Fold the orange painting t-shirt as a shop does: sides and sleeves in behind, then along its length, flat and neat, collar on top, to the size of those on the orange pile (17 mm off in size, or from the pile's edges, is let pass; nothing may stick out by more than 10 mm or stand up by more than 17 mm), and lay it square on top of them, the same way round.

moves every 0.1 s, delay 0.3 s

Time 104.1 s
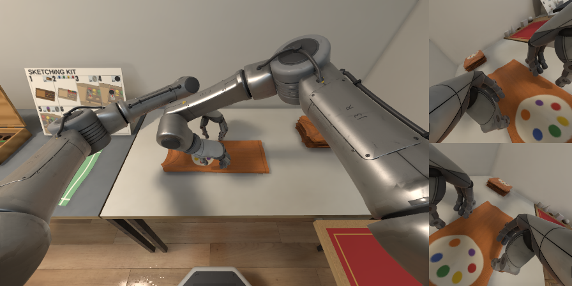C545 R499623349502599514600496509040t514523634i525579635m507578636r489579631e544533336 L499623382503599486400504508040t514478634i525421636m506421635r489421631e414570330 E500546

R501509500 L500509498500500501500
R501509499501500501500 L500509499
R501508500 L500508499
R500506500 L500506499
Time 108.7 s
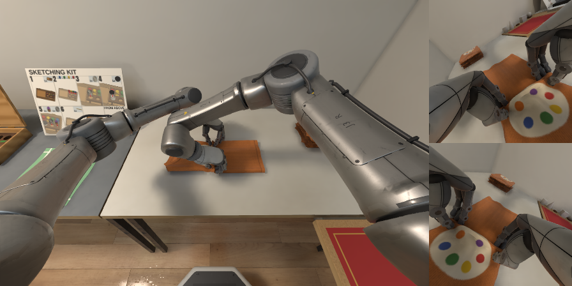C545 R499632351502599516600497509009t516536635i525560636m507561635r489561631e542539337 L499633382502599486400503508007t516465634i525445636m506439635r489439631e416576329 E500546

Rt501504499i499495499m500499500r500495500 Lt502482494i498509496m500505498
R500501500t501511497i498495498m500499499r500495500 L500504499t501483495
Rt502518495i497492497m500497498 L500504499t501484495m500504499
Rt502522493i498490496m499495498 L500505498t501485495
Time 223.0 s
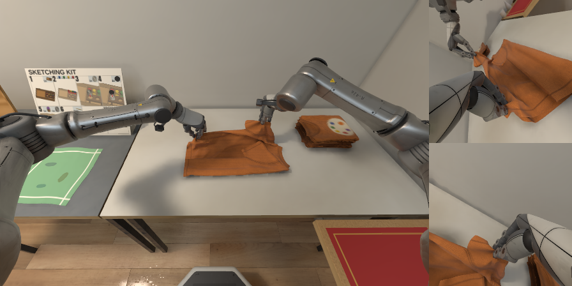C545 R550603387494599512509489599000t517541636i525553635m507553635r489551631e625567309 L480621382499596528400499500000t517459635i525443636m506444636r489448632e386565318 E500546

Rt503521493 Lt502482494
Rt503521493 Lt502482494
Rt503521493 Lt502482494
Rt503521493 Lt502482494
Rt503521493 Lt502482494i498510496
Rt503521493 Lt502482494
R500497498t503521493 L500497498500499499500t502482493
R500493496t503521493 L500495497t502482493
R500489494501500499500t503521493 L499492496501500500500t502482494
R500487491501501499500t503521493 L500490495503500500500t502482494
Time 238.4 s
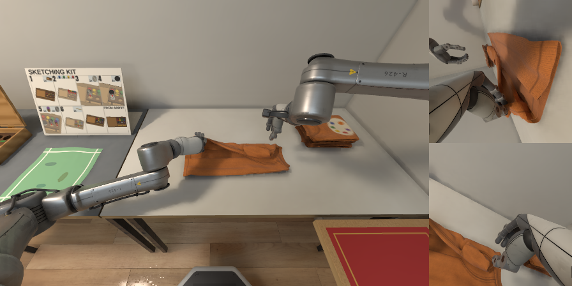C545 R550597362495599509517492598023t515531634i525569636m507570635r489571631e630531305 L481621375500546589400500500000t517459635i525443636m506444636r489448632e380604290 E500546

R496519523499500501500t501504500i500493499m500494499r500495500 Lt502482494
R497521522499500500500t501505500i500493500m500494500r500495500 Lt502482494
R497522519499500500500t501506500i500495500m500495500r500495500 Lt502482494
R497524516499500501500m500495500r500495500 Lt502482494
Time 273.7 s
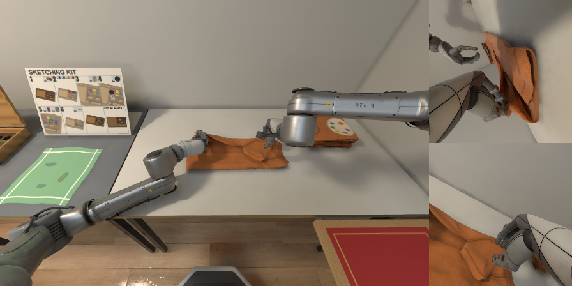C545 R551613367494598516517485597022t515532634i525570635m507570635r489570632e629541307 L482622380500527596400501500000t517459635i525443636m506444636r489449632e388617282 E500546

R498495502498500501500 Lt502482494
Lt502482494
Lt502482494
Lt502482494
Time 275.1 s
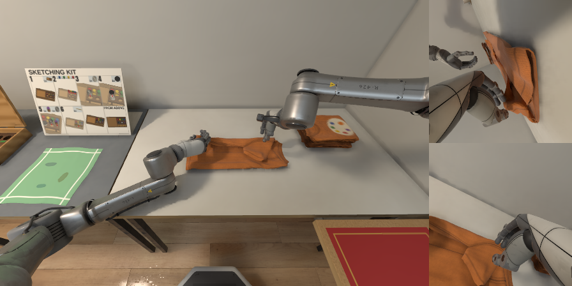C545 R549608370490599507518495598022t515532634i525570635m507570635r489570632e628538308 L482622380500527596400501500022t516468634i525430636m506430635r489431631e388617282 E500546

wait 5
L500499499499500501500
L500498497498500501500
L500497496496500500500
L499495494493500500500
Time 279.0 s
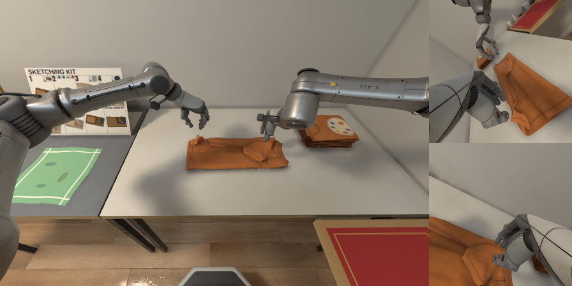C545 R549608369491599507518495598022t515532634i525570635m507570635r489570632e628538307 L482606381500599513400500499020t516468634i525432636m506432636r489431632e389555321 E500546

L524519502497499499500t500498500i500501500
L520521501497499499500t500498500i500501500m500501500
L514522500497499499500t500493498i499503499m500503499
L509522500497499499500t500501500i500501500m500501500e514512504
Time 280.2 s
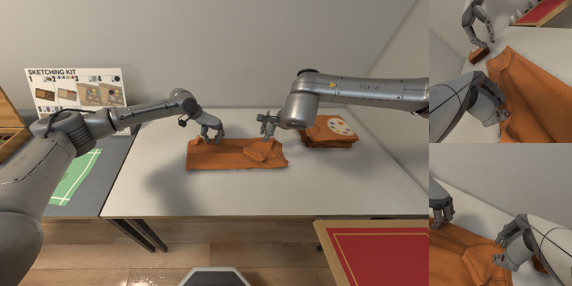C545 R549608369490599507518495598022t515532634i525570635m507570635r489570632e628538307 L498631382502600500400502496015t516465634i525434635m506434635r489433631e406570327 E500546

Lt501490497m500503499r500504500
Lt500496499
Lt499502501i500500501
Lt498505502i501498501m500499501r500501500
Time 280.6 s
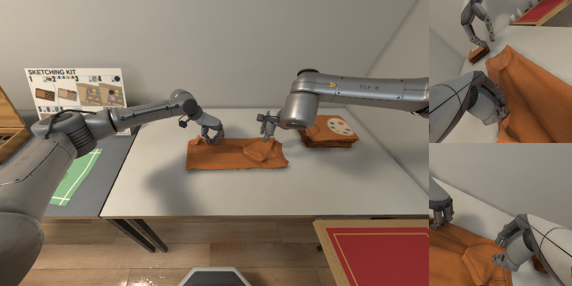C545 R549608369490599507518495598022t515532634i525570635m507570635r489570632e628538307 L498631383501600500400501496001t518455631i524440633m506436634r489438632e406570327 E500546

L499500499t499505502m500500501r500501500
L499502499t499504501r500502500
L500503499i500499501
L500503499
L499503499t500501500
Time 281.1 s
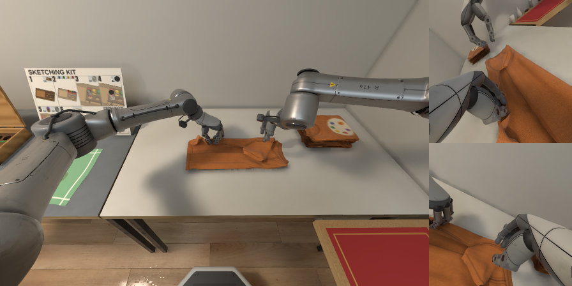C545 R549608369490599507518495598022t515532634i525570635m507570635r489570632e628538307 L498631383502600500400501496005t517458633i525439634m506436635r489440632e406570327 E500546

L499503498t500501501
L499504498
L499504499t500502501
L499505499t500501500r500501500
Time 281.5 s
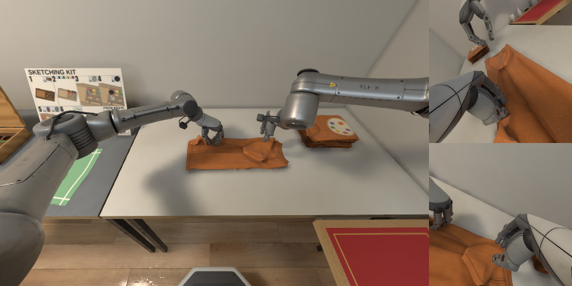C545 R549608369490599507518495598022t515532634i525570635m507570635r489570632e628538307 L498633383502600500400502496007t517460633i525438635m506437635r489441632e406571327 E500546

hold
hold
hold
hold
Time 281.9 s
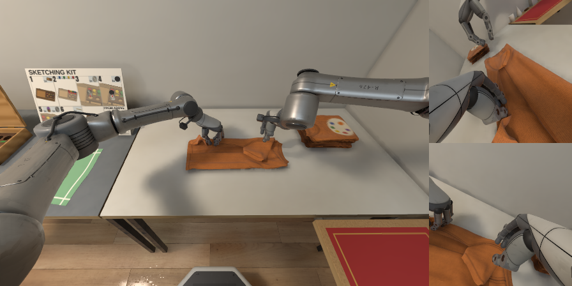C545 R549608370490599507518495598022t515532634i525570635m507570635r489570632e628538308 L498633383502600500400502496006t517461633i525438635m506438634r489442632e407571328 E500546

hold
L498504498t499503501i500498501m500498502r500498500
L497504498t498511501i501489501m500489502r500489501
L495504499t497520501i501479501m500480502r500481501
L495504499t496523501i500477500m500481501r500478500
L495504498t496524501i500479500m500478501
L495505498t496522500i499485499m500481501r500489499
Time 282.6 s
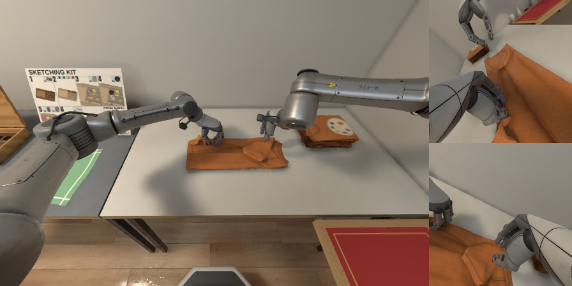C545 R549608370490599507518495598022t515532634i525570635m507570635r489570632e628538308 L498633383502600500400502496012t516463633i525435635m506435634r489436632e406571327 E500546

L495504499t497521500i500490499m500483501
L495504499t496522500m500486501
L495504499t497520500i500498500m500489501
L495504499t498510500i500498500m500492501
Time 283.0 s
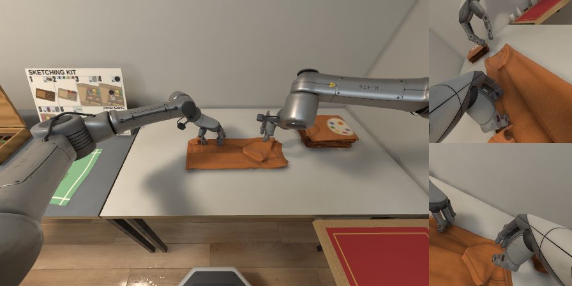C545 R549608370490599507518495598022t515532634i525570635m507570635r489570632e628538308 L496633383502600500400502496051t514479633i524409635m506414634r489414632e405571327 E500546

L495504498t500495500i500504501m500501501r500502500
L494504498t501487500i500508501m500504501
L494504498t501485499i500510500m500505501
L495504498t500487499i500508500r500501500
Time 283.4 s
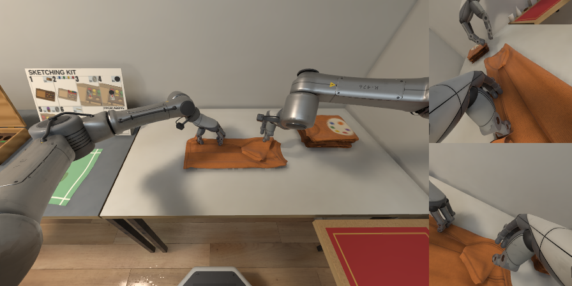C545 R549608370490599507518495598022t515532634i525570635m507570635r489570632e628538308 L495633383502600500400502496061t513485633i525407635m506410634r489413631e404571327 E500546

L496504498t500493499m500505500r500504500
L496504499t499499500i500503500m500505500r500505500
L496504499t499502501r500505500
Lt499503501m500503501r500504500
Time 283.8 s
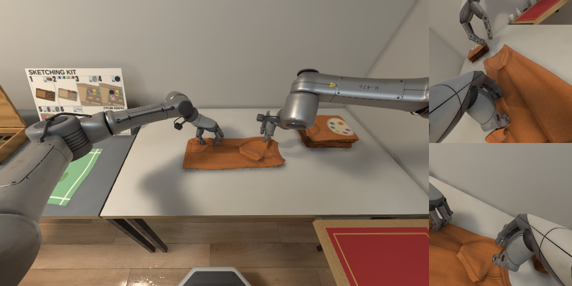C545 R549608370490599507518495598022t515532634i525570635m507570635r489570632e628538308 L493633383502600500400502496039t515471633i525417635m506414635r489416631e403572326 E500546

Lt499504501
Lm500502501r500502500
hold
Lt499504501
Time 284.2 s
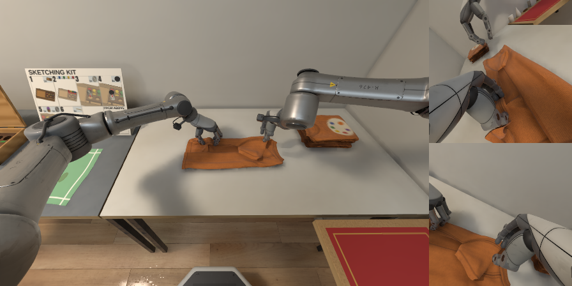C545 R549608370490599507518495598022t515532634i525570635m507570635r489570632e628538308 L493633383502600500400502496037t515471633i525419635m506418635r489423631e402572326 E500546

L499499499500500500500i500499500r500501500
L498498499500499501500
L496495499499498501500
L496486498499498501500m500501500
L496479498500497501500
L494475499500496501500
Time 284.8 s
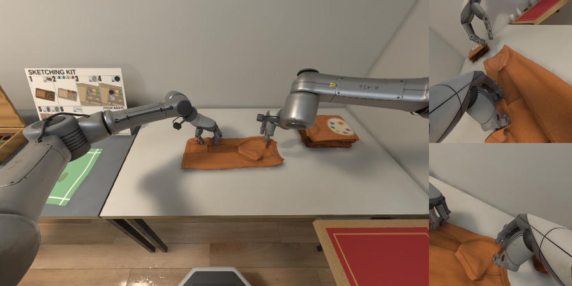C545 R549608369490599507518495598022t515532634i525570635m507570635r489570632e628538307 L492632382502600500400502495040t515474634i525418635m506418635r489423631e402571325 E500546

L491475499500496500500t499506500m500498500r500493500
L488475498500496500500t498510500i500496500m500495500r500490500
L486476498500496501500m500494500r500491500
L485479499500496501500m500496500
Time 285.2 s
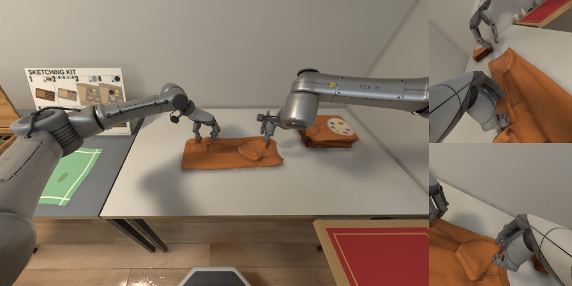C545 R549608369490599507518495598022t515532634i525570635m507570635r489570632e628538307 L489622382501600500401500489041t514476634i525418635m506419635r489422631e398565325 E500546

L487483499500497500500
L491488499500498500500
L494493498
hold
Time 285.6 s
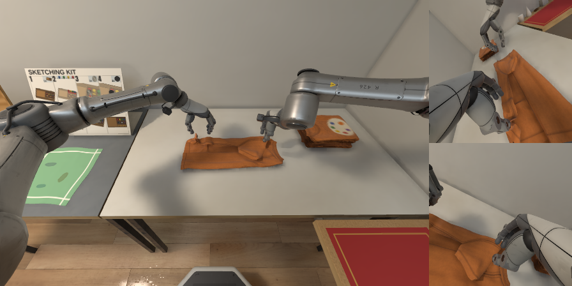C545 R549608369490599507518495598022t515532634i525570635m507570635r489570632e628538307 L484613382500600500401500483055t513484634i525414635m506413635r489413631e392560323 E500546

hold
hold
R501501502 L499500501t501496500i500503500m500503500r500503500e504497503
R502502506 L498500503500501500500t501492500i500506500m500507500r500507500
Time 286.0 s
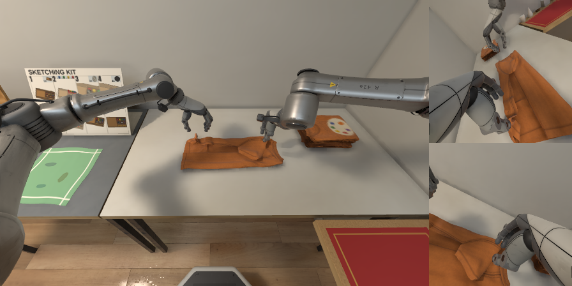C545 R549608369490599507518495598022t515532634i525570635m507570635r489570632e628538307 L482612382500600500402500483055t513485634i525414635m506413635r489413631e391559322 E500546

R504506511 L496500506500502500500t502490500i500509500m500510500r500510500
R505509516499499500500 L495502508500503500500t501495500m500507500r500505500
R506513519 L495504511500504500500t500497500i500502500m500501500r500505500
R507516519499500500500 L494507511500504500500t500501500i500501500m500501500r500502500
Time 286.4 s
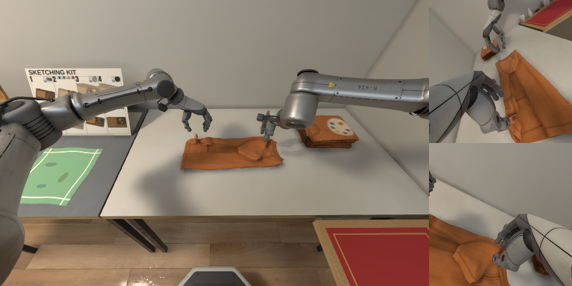C545 R550610372491599507518495598022t515532634i525570635m507570635r489570632e628539308 L481612384500600500401499484042t514478634i525420635m506420635r489420632e392559323 E500546

R507518517499500500500 L494510510500504500500t500498500i500503500m500504500r500503500
R505519514499500500500 L495512508500504500500t500499500i500501500m500501500
R503520511 L496514506501505500500t500492499i500504499m500502499
R503521508499500500500 L497516504500505500500t500499500i500502500m500501500
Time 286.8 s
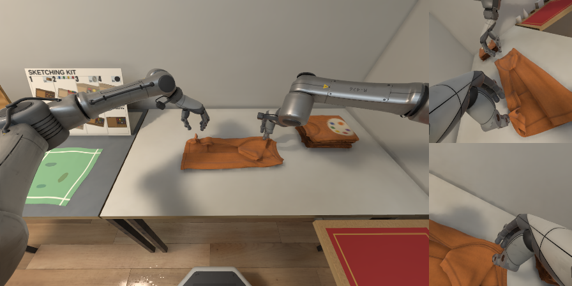C545 R553617381491599504517498599022t515532634i525570635m507570635r489570632e626543310 L479616388500600499400500490036t514476634i525424635m506424636r489424631e395561324 E500546

R502520505 L498516502500504500500t500498500i500501500m500502500
R501517503 L499515501500503500500t500494499i500503500m500503500
R501512501500500499500 L499511499501502500500t499500500i500499500m501500500
R500507499 L499506499501501500500i500499500
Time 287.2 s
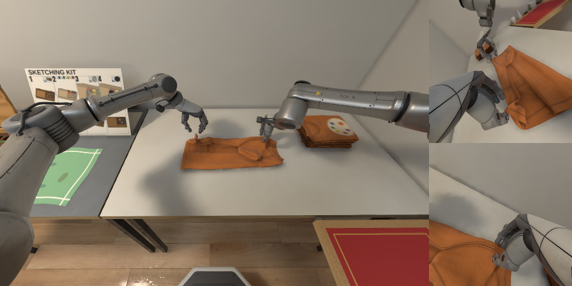C545 R554626385491600502517500599022t515532634i525570635m507570635r489570632e624548312 L478623391500600499400500497030t515472634i525426635m506426635r489425631e399565325 E500546

R499503499500500500500 Lm500499500
R499500499 L500500499
hold
hold
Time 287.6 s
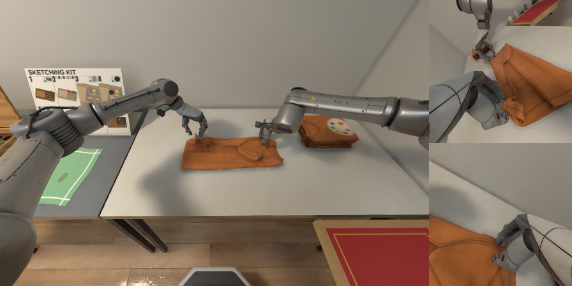C545 R555631385491600502517500599022t515532634i525570635m507570635r489570632e624551312 L478626391500600500400500500029t515471634i525426635m507426635r489425631e400567325 E500546

hold
R499500499
R499501499
R499501499
R500501499
R500502499
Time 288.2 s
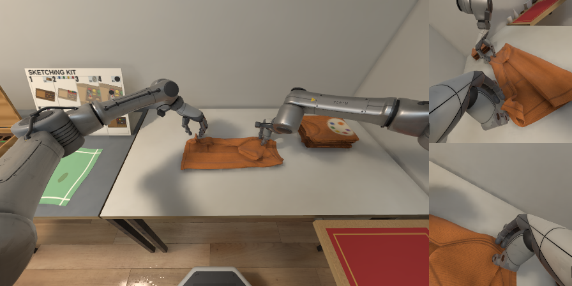C545 R555631385491600502517500599022t515532634i525570635m507570635r489570632e624551312 L478626391500600500400500499030t515472634i525426635m506426635r489425631e400567325 E500546

R500502499
R499501499
hold
R500500499
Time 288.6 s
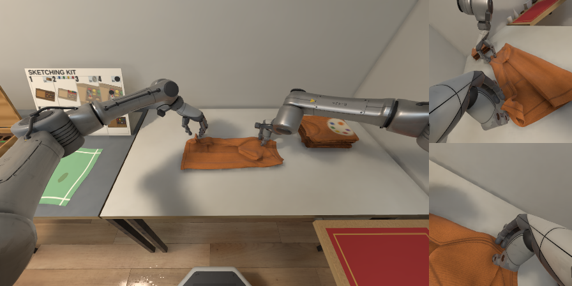C545 R555632385491600502517500599022t515532634i525570635m507570635r489570632e623551312 L478626391500600500400500499030t515472634i525426635m506426635r489425631e400567325 E500546

R500501499
hold
hold
hold
Rm499501501 L500501499t500498500i500502500m500503500r500504500
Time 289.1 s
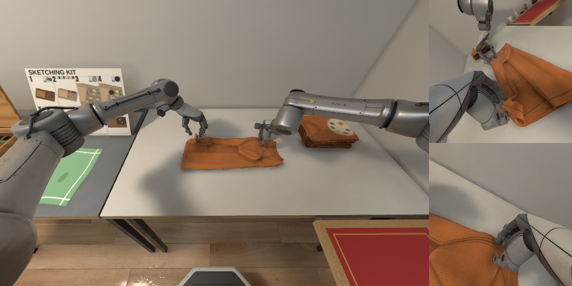C545 R555632386491600502517500599022t515532634i525570635m507569635r489570632e623552313 L478626391500600500400500499030t515472634i525426635m506426635r489425631e400567325 E500546

Rt500500501 L500503499t501496500i500504500m500505500r500505500
R499501499i499500501 L500504499r500506500
L500503499t501497500i500504500m500505500r500506500
Ri499500500 L499502499t500497500i500504500m500505500r500506500
Li500504500m500505500r500506500
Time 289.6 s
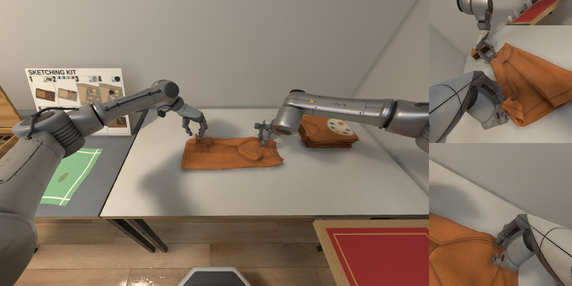C545 R554632386491600502517500599022t515532635i525570635m506569635r489570632e623552313 L478628391500600500400500499023t515469634i525429635m506430635r489430632e400568325 E500546

Rm501501500 L500499500t500497500i500504500m500505500r500506500
Lt500497500i500504500m500505500r500506500
Rt500499499i501500500 Lt500497500i500504500m500505500r500506500
Lt501497500i500504500m500505500r500506500
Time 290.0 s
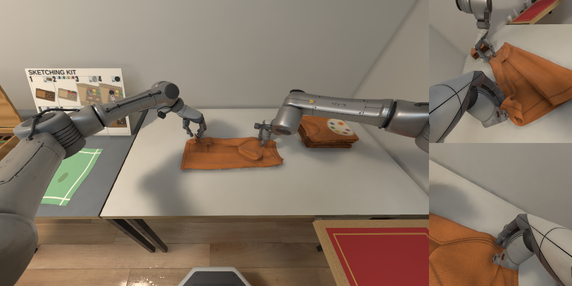C545 R554632386491600502517500599022t515532635i524570635m506569635r489570632e623552313 L478628391500600500400500499014t516466634i525434635m506437635r489438632e400568325 E500546

Lt501497500i500504500m500505500r500506500
Lt501496500i500504500m500505500r500505500
Rm500501501 Li500504500m500505500
Lt501496501i500505500m500505500
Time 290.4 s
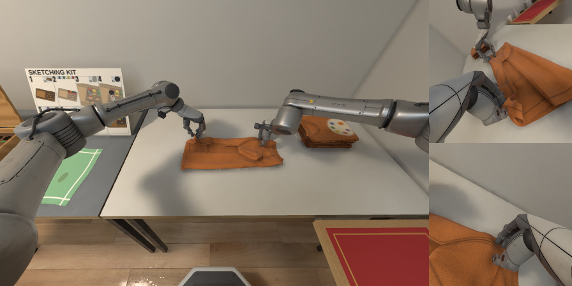C545 R554632386491600502517500599022t515531634i525570635m507570635r489570632e623552313 L478628391500600500400500499005t517462634i525439635m506443635r489446632e400568325 E500546

Li500505500
Lt501495500i500505499
Rt500500501 Lt501492500i500505499
Lt501494499i500503499
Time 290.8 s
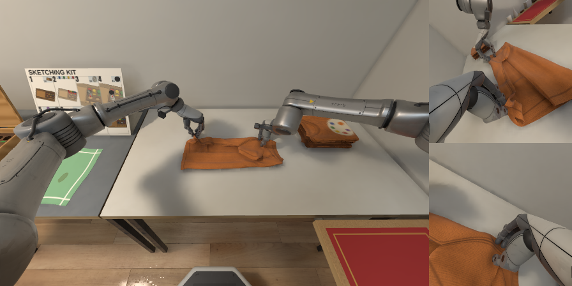C545 R554632386491600502517500599022t515531634i525570635m507569635r489570632e623552313 L478628391500600500400500499000t517460635i525444636m507447637r489449632e400568325 E500546

Lt501489496i498506498m500505497
Lt502483494i497509497m499507497
Lt503478492i497510496m499507496
Rm500502501 Lt503478493
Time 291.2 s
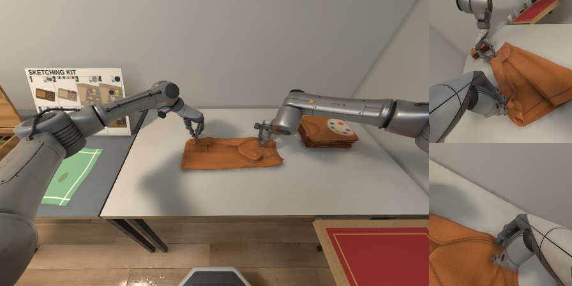C545 R554632386491600502517500599022t515532635i525570635m507569635r489570632e623552313 L478628391500600500400500499000t517460636i525447635m507447637r489449632e400568325 E500546

L499499498500498500500t503479493
L499498498500496499500t503479493
L498497498501491498500t503479493
L497497497501486497500t503479493e485498493
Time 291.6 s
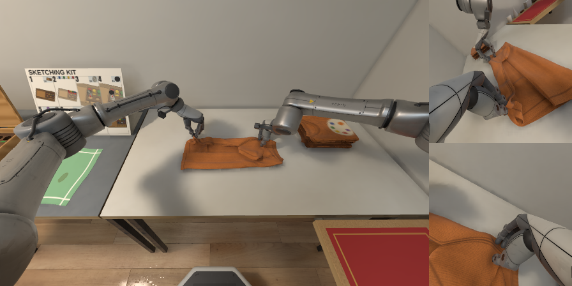C545 R554632386491600502517500599022t515532635i525570635m507570635r489570632e623552313 L478628391500600500400500499000t517459636i525446636m506447636r489449632e400568325 E500546

Rt500499500 L496496496501483497500t503479493
L496496495501482497500t502479493
L496497495501481496500t502480493
Rm500502500 L496498495501481496500t502480493
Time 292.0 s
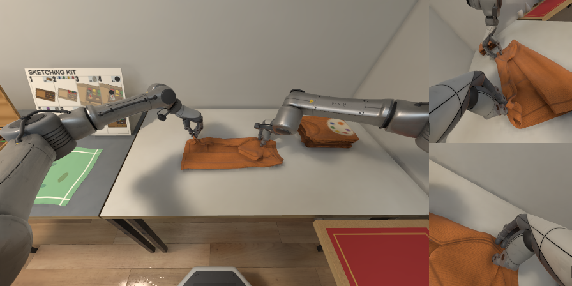C545 R554632386491600502517500599022t515532635i525570635m507570635r489570632e623552313 L477627391503600501402503479000t517458636i525445636m506447636r489449632e393567322 E500546

L496497495501481497500t502480493
Ri499500500 L496498495502481497500t502480493
Rt500499500 L497497494503481497500t502480493
Rm500501501 L496498494502481497500t502480493
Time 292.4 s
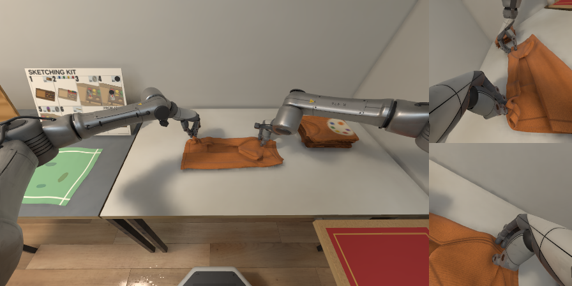C545 R555632386491600502517500599022t515532634i525570635m506570635r489570632e623552313 L475626389507600504413508452000t517458636i525445636m506447636r489449632e385568316 E500546

L495499495502481497500t502480493
L495499495503481497500t502480493
Rt500499500i501500500 L496499494503481498500t502480493
L496500494503481498500t502480493
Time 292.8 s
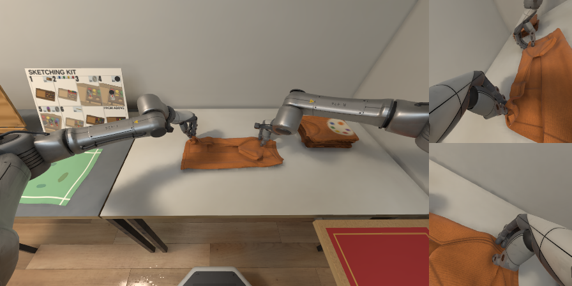C545 R554632386491600502517500599022t515532634i524570635m506570635r489570632e623552313 L474625388509599509428513432000t517458636i525445636m506447636r489449632e382574312 E500546

L495500494503481499500t502480493
L495500494503481499500t502480493
L495500494503481499500t502480493
L495501495503481500500t502480493
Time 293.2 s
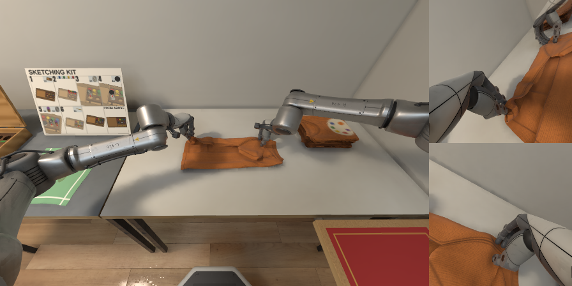C545 R555632386491600502517500599022t515531634i525570635m506570635r489570632e623552313 L472625385509598517454519414000t517458636i525445636m506448636r489449632e382587305 E500546

L495501495503482500500t502480493
L496501495503484500500t502480493
Rm500501501 L497500496502488501500t502480493
L498501497501493501500t502480493
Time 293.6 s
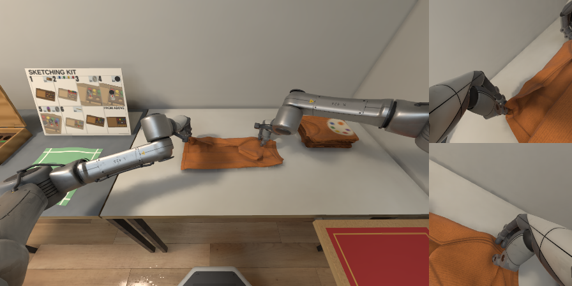C545 R554632386491600502517500599022t515531634i525570635m506570635r489570632e623552313 L469625384506597523480524405000t517458636i525445636m506448636r489449632e386597302 E500546

Rt500499500 L499501498500497501500t502480493
Rt500501500 Lt502480493
Rt500501500 Lt502480493
Rt500500501 Lt502480493
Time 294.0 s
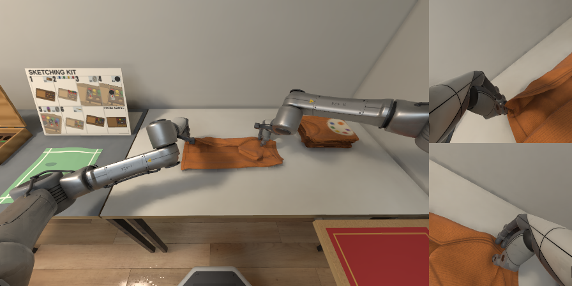C545 R554632386491600502517500599022t515531634i525570635m506570635r489570632e623552313 L468625383502597526491526404000t517458636i525445636m506448636r489449632e389600302 E500546

Rt500499500 Lt502480493
L499499498501500500500t502480493
L499499496502499499500t502480493
Ri500501499 L498500494503499499500t502480493
L497500492504500500500t502480493e494503493
L496502490505500500500t502480493e493504490
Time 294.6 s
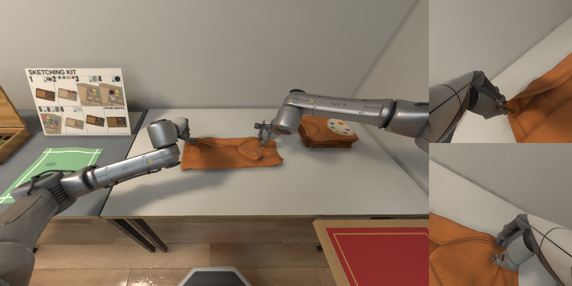C545 R554632386491600502517500599022t515531634i525570635m506570635r489570632e623552313 L468625382502596526491526404000t517458636i525445636m506448636r489449632e389601302 E500546

Rt500501500i500502501m501500500 L496502489506500500500t502480493
Rt500506499i499498500m500498499r500496500 L496504490506500500500t502480493
Rt501511497i499495499m500496499 L497505490506500499500t502480493
R500501499t501513497i499493499m499496499 L497505491506500499500t502480493
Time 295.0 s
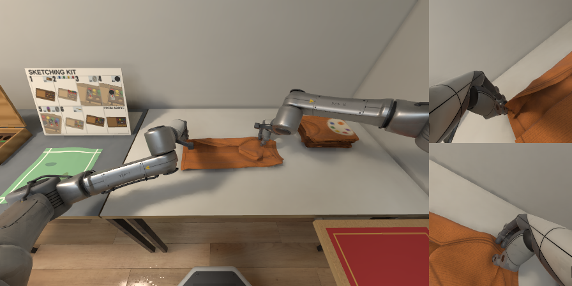C545 R554632386491600502517500599023t515531634i525570634m506570635r489570632e623552313 L467625379503594533492533406000t517458636i525445636m506448636r489449632e386603297 E500546

R500501499t500508498i500496499r500498500 L498505493505500499500t502480493
Rt499501500i500499500r500498500 L499504495503500500500t502480493
R500501499t499497501r500497500 L499503496502500500500t502480493
Rt499496502i500502501m500500501 Lt502480493
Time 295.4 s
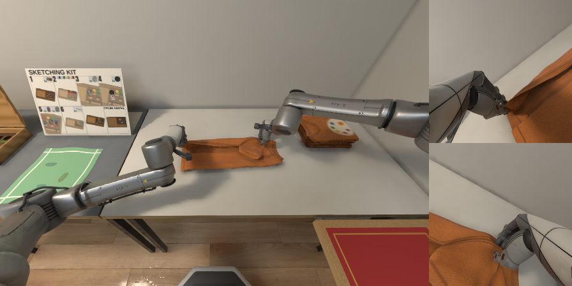C545 R555633386491600502517500599008t517542632i524566634m506566634r489566632e623552313 L466627376503591541492541409000t517458636i525445636m506448636r489449632e384608291 E500546

R500501498t499496502 Lt502480493
Rt499496501 Lt502480493
Rm500500501r500499500 Lt502480493
Lt502480493
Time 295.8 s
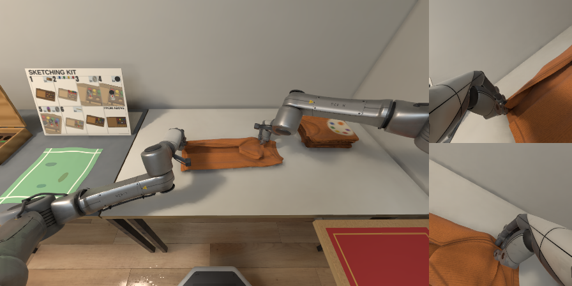C545 R554633386491600502517500599009t517541632i524566634m506565634r489563632e623552313 L465629375504590544493544410000t517458636i525445636m506448636r489449632e384609289 E500546

Lt502480493
Rt499497501 Lt502480493i497511496m500505497
Lt501487495i498506498m500501498r500496500
Lt500498497i500496499m500492499r500488501
Lt499506498i500488501m500486500r500490500
Lt499508499i500488499m500487500r500488500
Lr500494499
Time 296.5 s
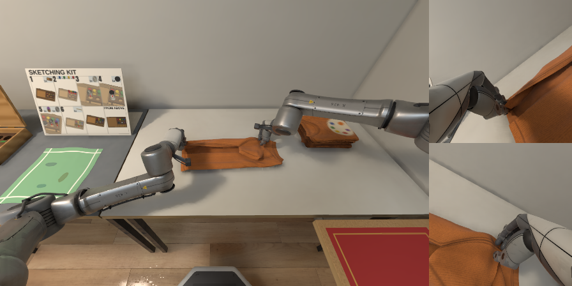C545 R554633386491600502517500599012t517538633i524567635m506564634r489562632e623552313 L465629375504590544493544410000t517458635i525444636m507445635r489444632e384609289 E500546

Li500497499m500498500
Lt500501500
Li500501500
hold
